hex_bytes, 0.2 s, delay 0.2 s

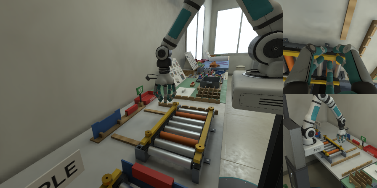R 113 286 746, 0 100 0, 98 0 22, 37, tips 0 -26 146, 25 -8 146, 16 21 147, -16 21 147, -25 -8 147. Base. Camera 421, -2 31 95, 100 8 0

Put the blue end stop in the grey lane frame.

800800800800800800B1880078E83A8987CD82F84085A8237BC86182675A7CC832800800800
